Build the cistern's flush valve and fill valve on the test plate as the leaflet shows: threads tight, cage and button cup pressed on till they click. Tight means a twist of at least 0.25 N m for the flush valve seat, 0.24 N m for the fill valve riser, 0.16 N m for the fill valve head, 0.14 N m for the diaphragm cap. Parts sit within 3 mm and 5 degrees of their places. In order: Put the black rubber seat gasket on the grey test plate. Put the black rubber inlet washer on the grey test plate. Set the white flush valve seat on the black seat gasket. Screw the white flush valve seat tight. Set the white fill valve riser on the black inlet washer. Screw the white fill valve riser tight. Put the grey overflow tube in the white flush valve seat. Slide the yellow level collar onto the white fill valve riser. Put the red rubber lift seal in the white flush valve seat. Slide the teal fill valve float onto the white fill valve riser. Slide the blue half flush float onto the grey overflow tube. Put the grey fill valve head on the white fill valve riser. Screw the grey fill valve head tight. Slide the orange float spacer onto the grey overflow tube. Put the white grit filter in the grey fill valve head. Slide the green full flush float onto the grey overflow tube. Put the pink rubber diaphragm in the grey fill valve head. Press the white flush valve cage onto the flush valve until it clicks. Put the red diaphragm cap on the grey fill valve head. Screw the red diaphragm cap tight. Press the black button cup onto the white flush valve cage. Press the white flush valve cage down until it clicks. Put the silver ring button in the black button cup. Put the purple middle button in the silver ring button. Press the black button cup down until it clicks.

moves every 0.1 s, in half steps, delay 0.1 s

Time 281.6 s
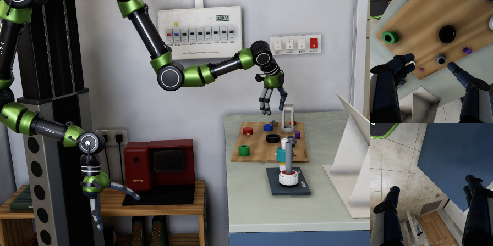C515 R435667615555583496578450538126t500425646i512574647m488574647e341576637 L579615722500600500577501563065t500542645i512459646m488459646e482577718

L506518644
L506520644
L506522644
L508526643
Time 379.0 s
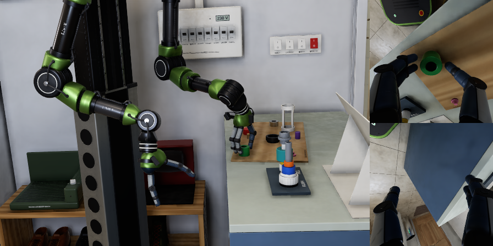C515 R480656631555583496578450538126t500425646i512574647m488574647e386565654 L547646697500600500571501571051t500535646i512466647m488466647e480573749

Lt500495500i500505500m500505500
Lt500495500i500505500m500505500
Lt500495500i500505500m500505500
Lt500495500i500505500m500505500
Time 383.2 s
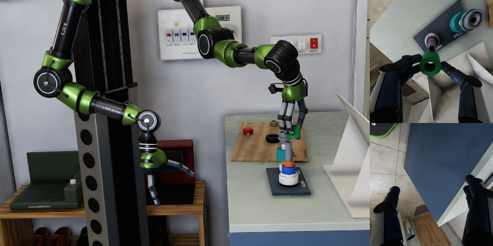C515 R480656631555583496578450537126t500425646i512574647m488574647e386565654 L576605613500600500571501571034t500525645i512474646m488474646e522544677

L500498506
hold
L500498506
hold
hold
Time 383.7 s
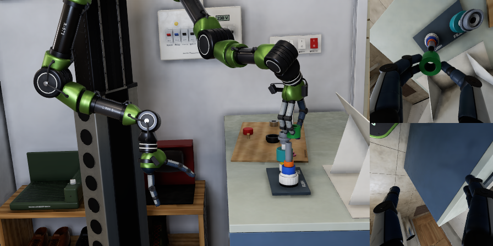C515 R480656631555583496578450538126t500425646i512574647m488574647e386565654 L576605613500600500571501571034t500525645i512474646m488474646e522544677

L490506513
L482512521t500491498i500510497m500509498
L479524524501500499500
L482530521
L489532514
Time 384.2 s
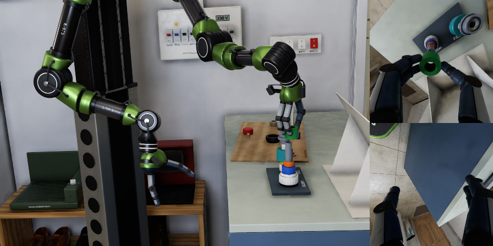C515 R480656631555583496578450538126t500425646i512574647m488574647e386565654 L574607616500600500571500571034t500526645i512474646m488475646e520548680

L493534510
L497544506
L497554503
L499562501
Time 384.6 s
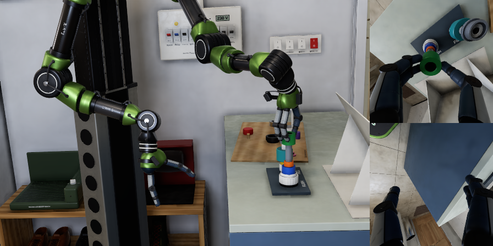C515 R480656631555583496578450538126t500425646i512574647m488574647e386565654 L573613617500600500571500571034t500526645i512474646m488475646e520548680

L500562503
L499552504
L500538503
L500522503
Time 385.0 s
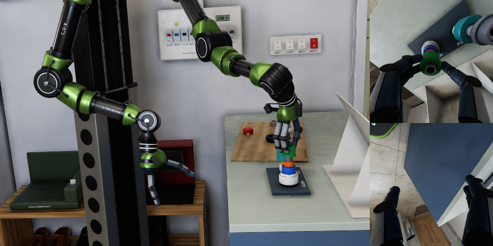C515 R480656631555583496578450538126t500425646i512574647m488574647e386565654 L573623617500600501571500571034t500526645i512474646m488475646e521546678

hold
L499504504
hold
hold
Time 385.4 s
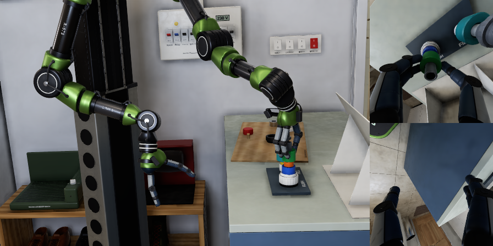C515 R480656631555583496578450538126t500425646i512574647m488574647e386565654 L573625617500600500571500571034t500526645i512474646m488475646e521546678

hold
Lt500492498i500507498m500506498
Lt500497500i500502500m500502500
Lt500501500i500499500m500499500
Lt500502500i500498500m500498500
Lt500503500i500497500m500497500
Lt500504500i500496500m500496500
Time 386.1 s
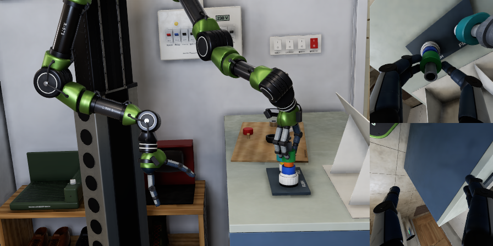C515 R480656631555583496578450538126t500425646i512574647m488574647e386565654 L573625617500600500571500571038t500528645i512472646m488473646e521546678

Lt500508500i500493500m500493500
Lm500493500
hold
hold
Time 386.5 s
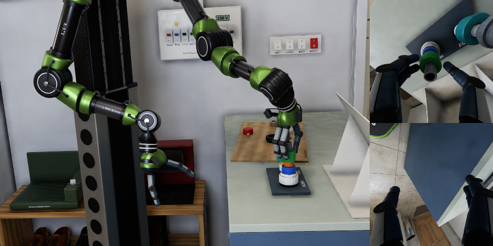C515 R480656631555583496578450538126t500425646i512574647m488574647e386565654 L573625617500600500571500571051t500535645i512466646m488467646e521546678

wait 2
L499496501
L499482501
L499464501
L499444504
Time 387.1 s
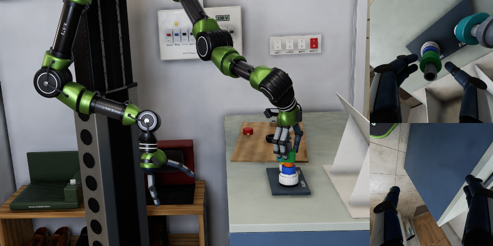C515 R480656631555583496578450538126t500425646i512574647m488574647e386565654 L573623617500600500571500571053t500536645i512465646m488465646e521546678

L501428510500502500500
L509424531
L516428558500504500500
L526442590
